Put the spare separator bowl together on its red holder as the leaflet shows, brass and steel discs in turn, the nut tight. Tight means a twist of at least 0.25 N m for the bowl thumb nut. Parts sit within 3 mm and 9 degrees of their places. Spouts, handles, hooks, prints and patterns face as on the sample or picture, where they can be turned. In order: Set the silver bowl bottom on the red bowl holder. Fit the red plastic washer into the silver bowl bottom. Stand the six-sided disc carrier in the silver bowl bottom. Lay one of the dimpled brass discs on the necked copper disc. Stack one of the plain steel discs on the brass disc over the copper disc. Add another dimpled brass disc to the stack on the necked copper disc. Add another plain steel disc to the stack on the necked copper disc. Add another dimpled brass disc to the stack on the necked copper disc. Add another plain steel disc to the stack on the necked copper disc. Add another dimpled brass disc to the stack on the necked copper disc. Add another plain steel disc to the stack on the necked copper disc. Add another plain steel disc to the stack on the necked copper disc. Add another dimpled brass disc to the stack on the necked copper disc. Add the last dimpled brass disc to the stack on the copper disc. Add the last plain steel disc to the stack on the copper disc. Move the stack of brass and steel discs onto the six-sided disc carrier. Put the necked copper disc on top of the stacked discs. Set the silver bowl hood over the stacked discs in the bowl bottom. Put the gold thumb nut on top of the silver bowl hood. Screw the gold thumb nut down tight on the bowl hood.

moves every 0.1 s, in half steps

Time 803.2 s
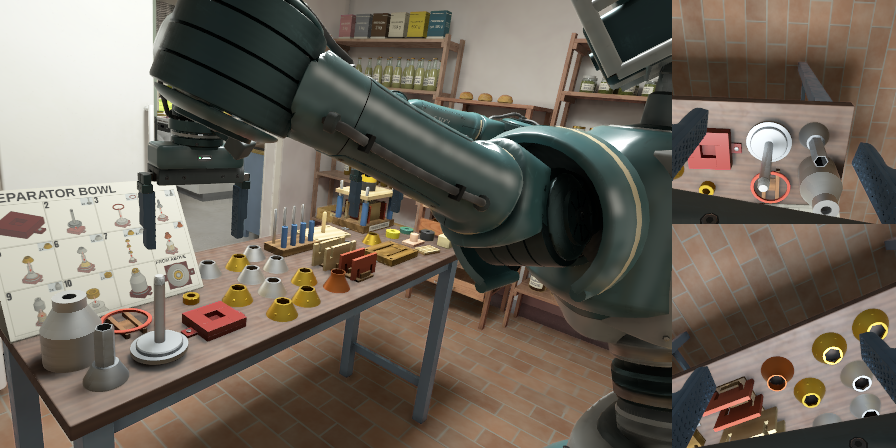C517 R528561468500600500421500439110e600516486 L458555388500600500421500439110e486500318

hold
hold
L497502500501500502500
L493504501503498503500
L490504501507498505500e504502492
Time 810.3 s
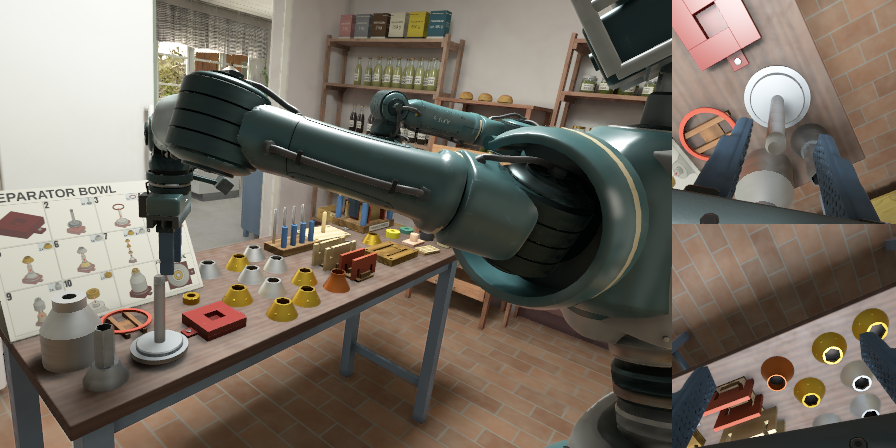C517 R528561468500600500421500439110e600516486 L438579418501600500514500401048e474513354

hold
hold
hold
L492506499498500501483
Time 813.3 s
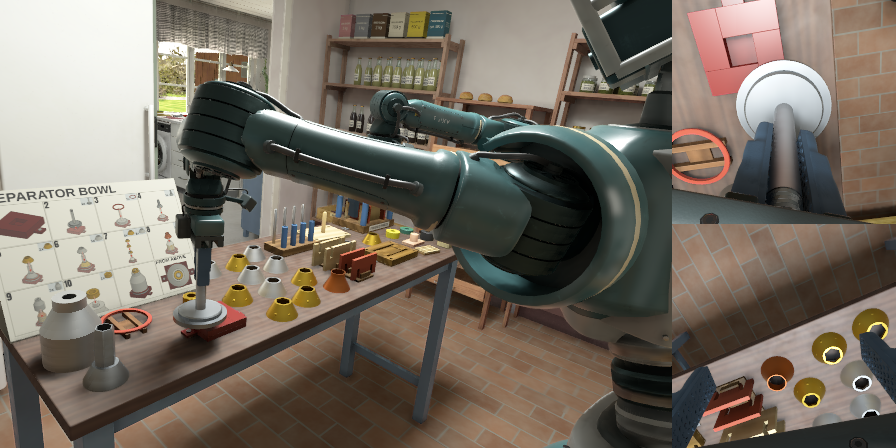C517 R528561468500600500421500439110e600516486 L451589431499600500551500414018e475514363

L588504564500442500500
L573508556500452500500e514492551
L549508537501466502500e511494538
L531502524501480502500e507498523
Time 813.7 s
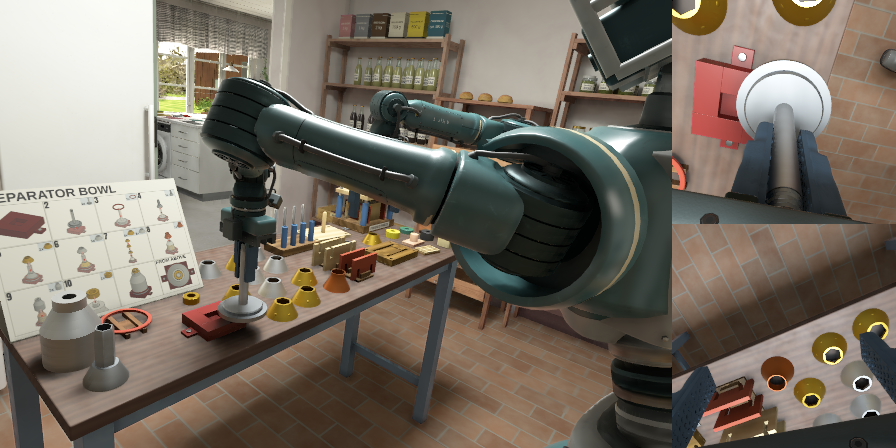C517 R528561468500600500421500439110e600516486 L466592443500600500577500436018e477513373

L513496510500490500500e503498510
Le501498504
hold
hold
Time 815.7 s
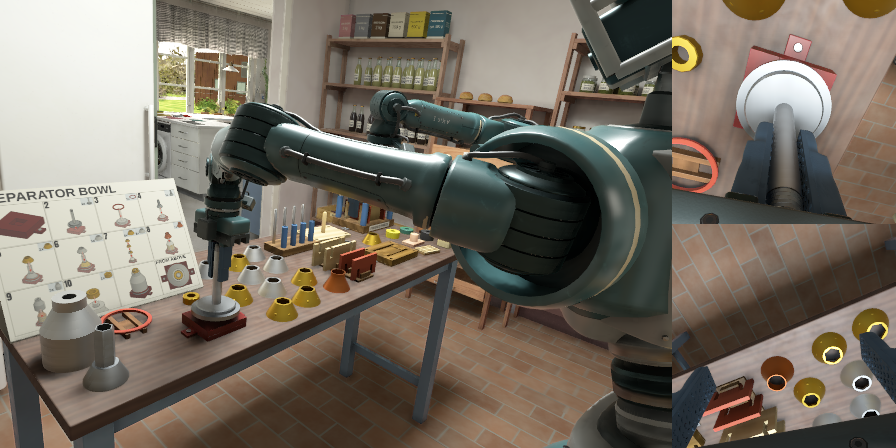C517 R527561468500600500421500439110e600516486 L451595447498600496580499440018e480520382

hold
hold
hold
L502500499500504503500
L502500499500512503500
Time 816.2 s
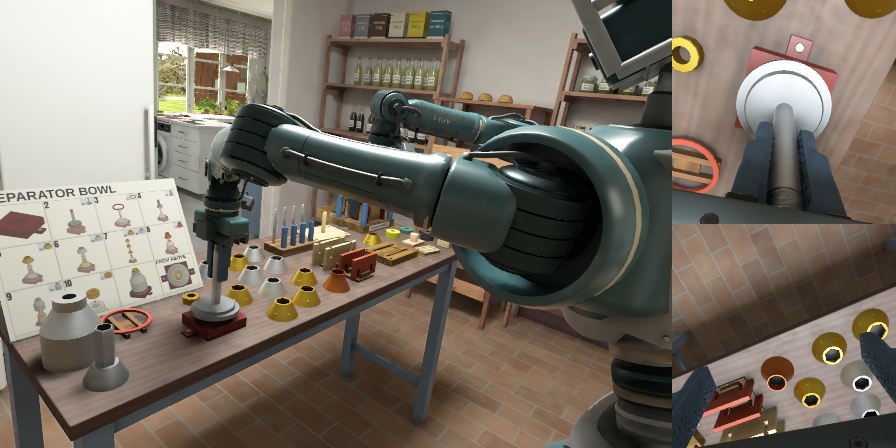C517 R528561468500600500421500439110e600516486 L451595447498600496579500439018e480520382

L500500500498518501500
L499502498497518500500
L502502499497518500500
L503500497497520500500
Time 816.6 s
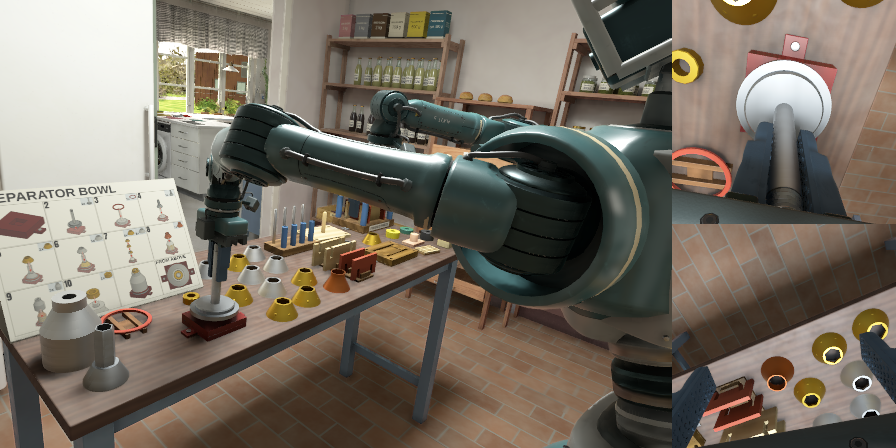C517 R528561468500600500421500439110e600516486 L451595447497600497571500429018e480520382

L503502497497520500500
L500500497499520498500
L500500497499520498500
L502500499498518501500
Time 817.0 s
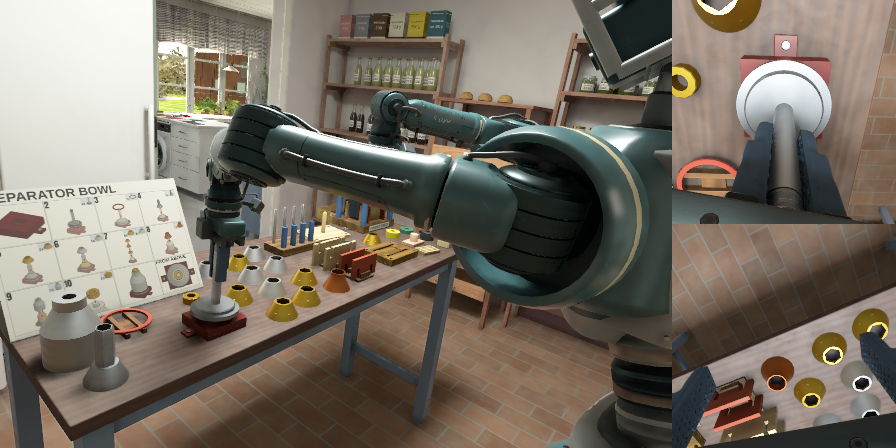C517 R528561468500600500421500439110e600516486 L451595447497600497560500420018e479520381

L502500499498518501500
L500500500497520500500
L499500498497520500500
L502498499498518501500
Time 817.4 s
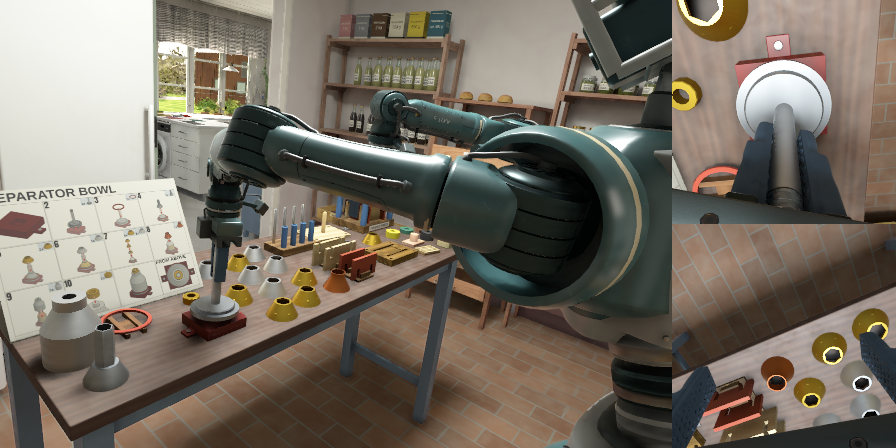C517 R528561468500600500421500439110e600516486 L451595447496600497548499412018e479520381

L502498499500518500500
L500498500499520498500
L500500500497520500500
L500498500498520501500
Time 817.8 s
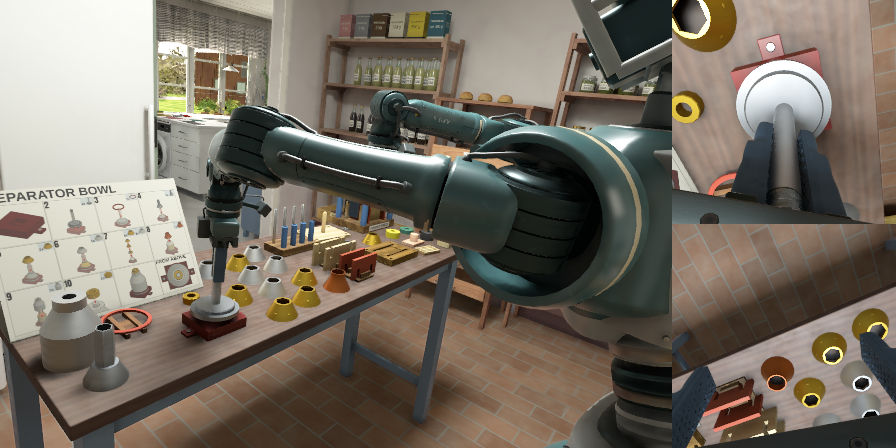C517 R528561468500600500421500439110e600516486 L451595447496600498535499406018e479521380

L502498499498518501500
L500498497498518501500
L499500498498520501500
L500498500500520500500
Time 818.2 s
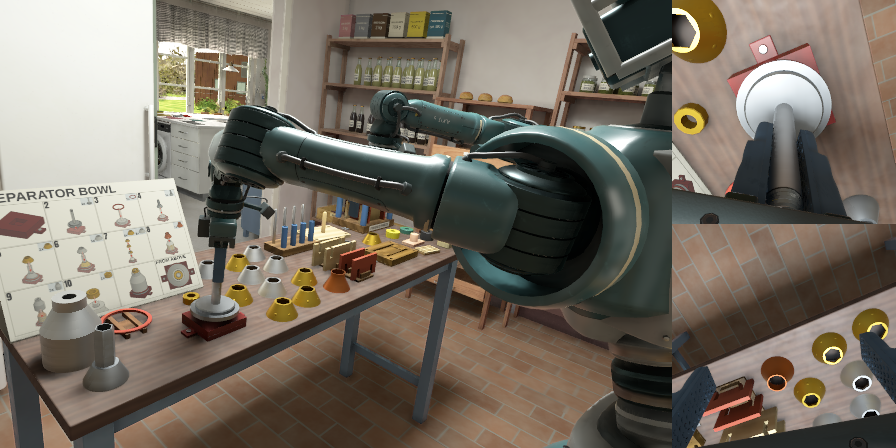C517 R528561468500600500421500439110e600516486 L451595447495600498522499402018e479521380

L500500500500518500500
L500500500498518501500
L500500497498518501500
L500500497498520501500
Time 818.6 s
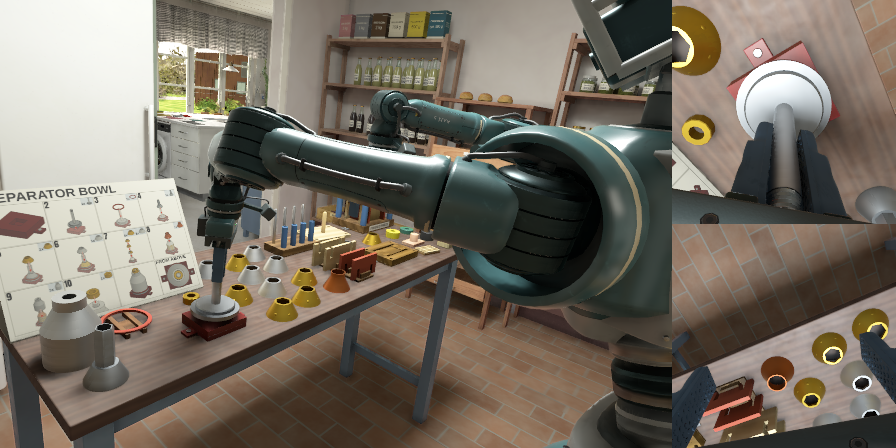C517 R528561468500600500421500439110e600516486 L451595447495600499509499400018e478521379

L499498498498520501500
L500494500500518500500
L498492501500518500500
L500494500500518500500
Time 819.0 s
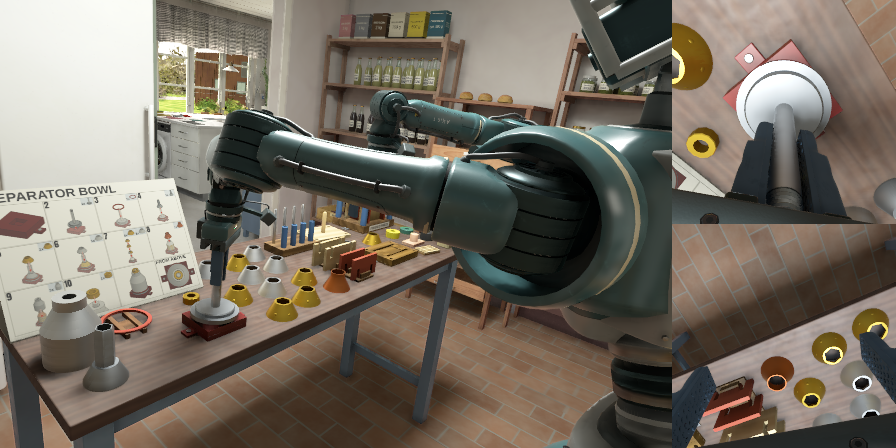C517 R528561468500600500421500439110e600516486 L451597446496600499494499400018e478522379

L500496500498518501500
L502492499500498500500
hold
hold
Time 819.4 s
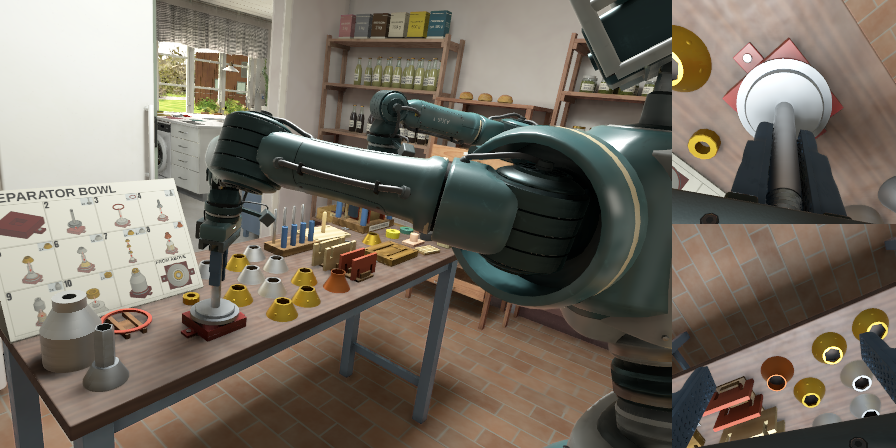C517 R527561468500600500421500439110e600516486 L451597446496600499493499400018e478522378

hold
hold
L503494500500496500500
L503496500500494500500
L503498500500494500500
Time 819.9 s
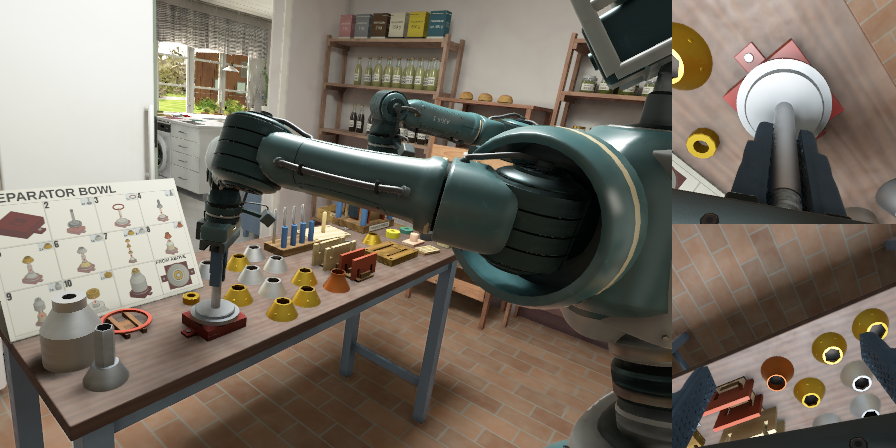C517 R527561468500600500421500439110e600516486 L451597446495600499496499400018e478522378

L503498500500494500500
hold
hold
L502492499500500500500
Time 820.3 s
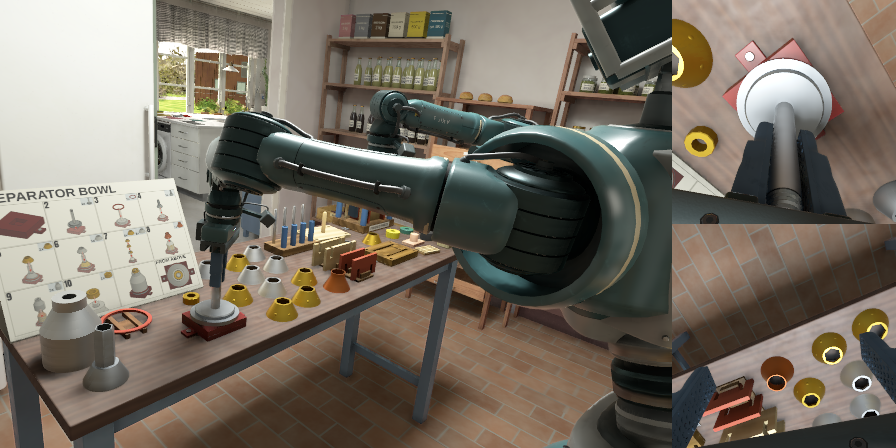C517 R527561468500600500421500439110e600516486 L451597446495600499498499400018e478522379

hold
hold
hold
L500498500500500500514
hold
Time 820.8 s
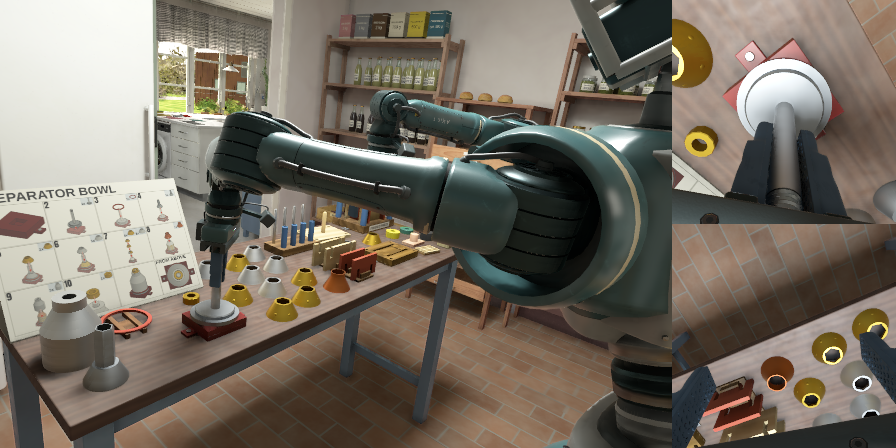C517 R528561468500600500421500439110e600516486 L451597446495600500498500400023e478522378

L503500500
L502504499
hold
hold
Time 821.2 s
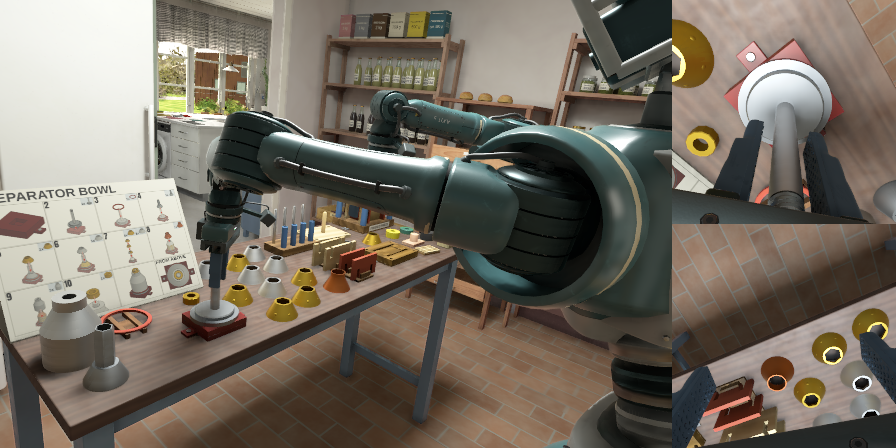C517 R528561468500600500421500439110e600516486 L451597446495600500498500400032e478522378

hold
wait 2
L500502500499500498500
hold
hold
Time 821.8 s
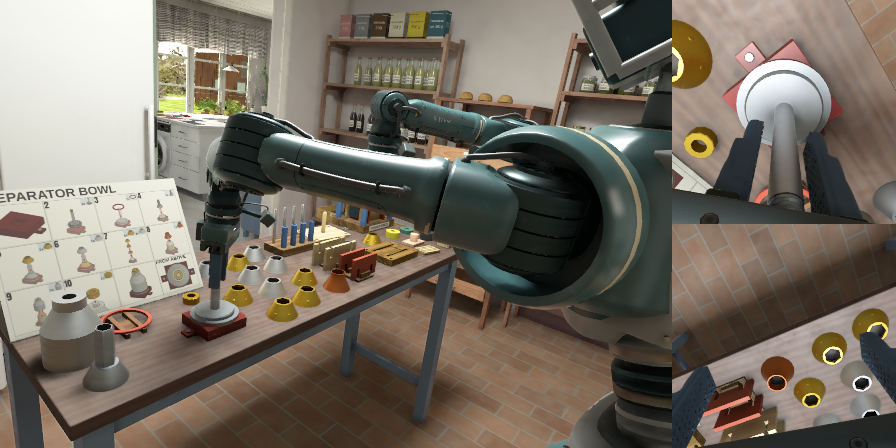C517 R528561468500600500421500439110e600516486 L451597446496600499498499400032e478523379

hold
L500490500
L500478500
L500456500
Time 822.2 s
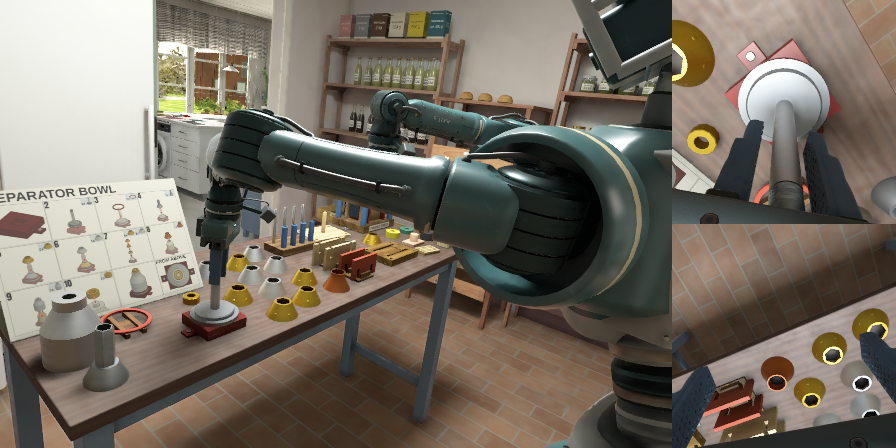C517 R528561468500600500421500439110e600516486 L451594446496600499498499400032e478522379

L500436500
L498422501
L497418500
L497420500
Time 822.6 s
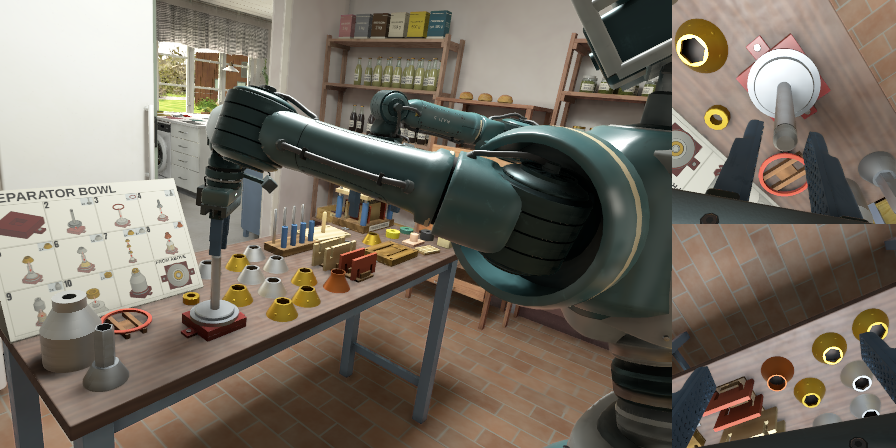C517 R528561468500600500421500439110e600516486 L451578446496600499497499400032e478515377

L500426500
L500446500
L500466500
L500484500
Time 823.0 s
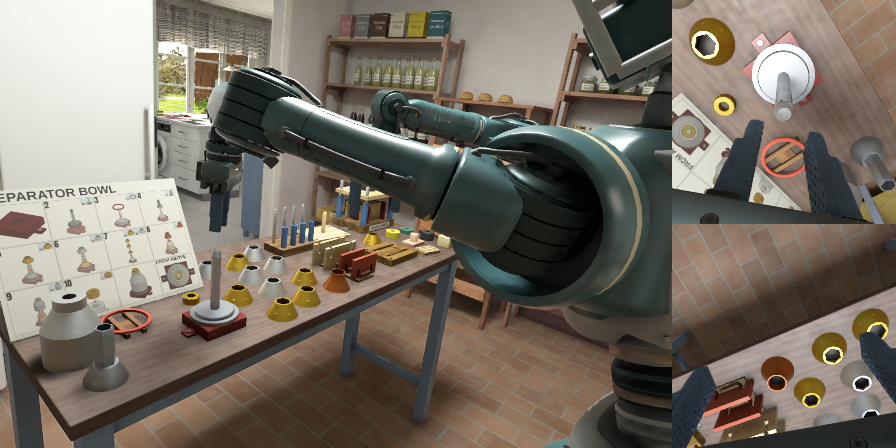C517 R528561468500600500421500439110e600516486 L451568446496600499498499400032e479510376

hold
hold
hold
B503499501
B512498506
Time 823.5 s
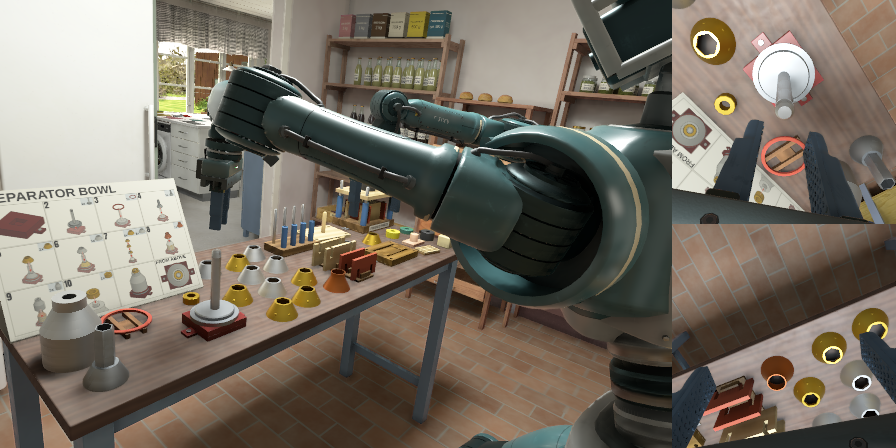C517 R527560468500600500421500438110e600516487 L451568446496600499498499400032e479510377

B525495512
B539493518
B550491522
B558489525
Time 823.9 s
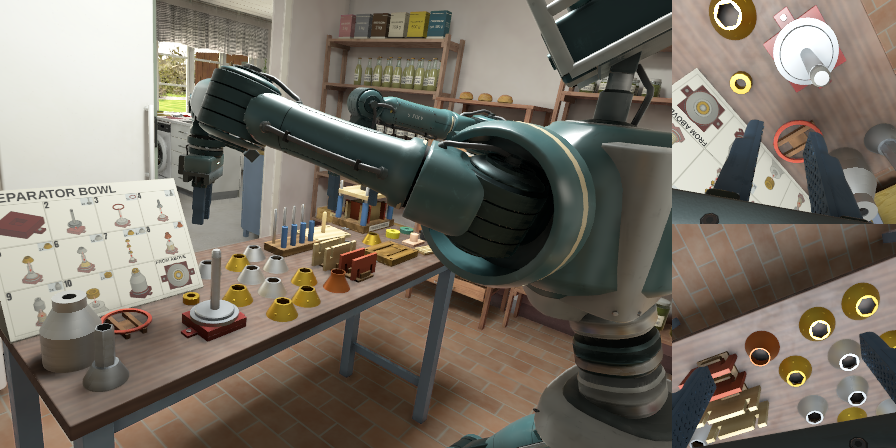C517 R514561480500600500425500434110e587516499 L439568453496600499503499400032e472510384

B562488528
B564488529
B561489528
B557490526
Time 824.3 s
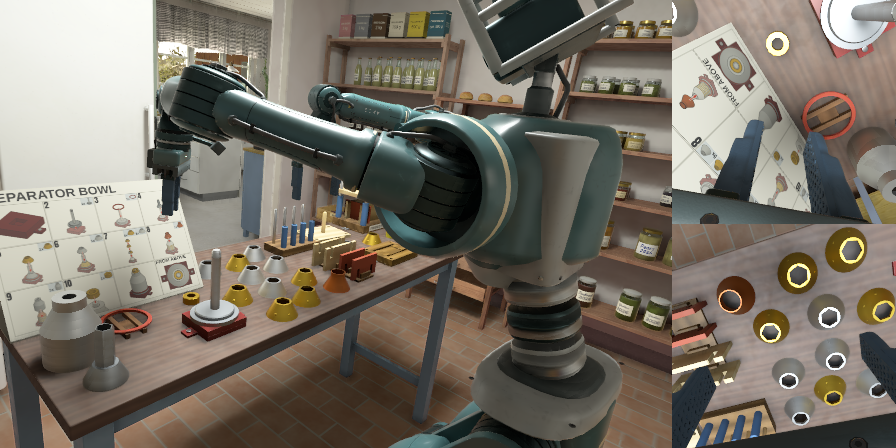C517 R493561496500600500430500428110e565516521 L420568463496600499511499401032e459510397

B549491523
B539493518
B527495512
B513498506
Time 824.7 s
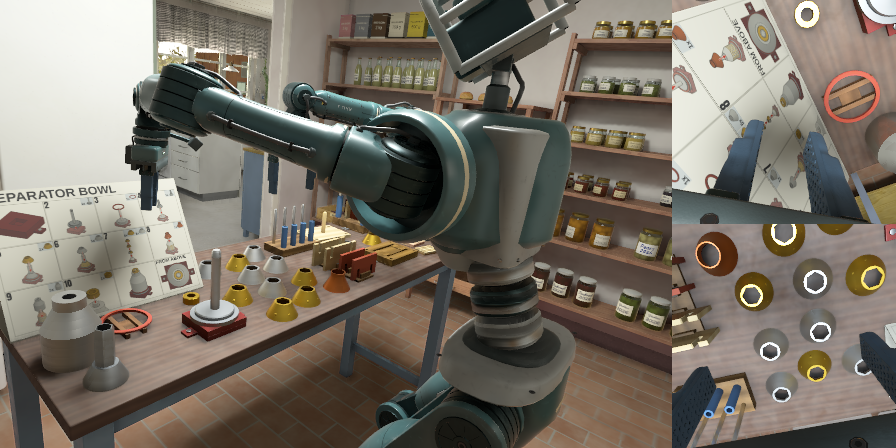C517 R480561504500600500434500425110e548516534 L409568468496600498516499401032e450510404

hold
hold
hold
hold
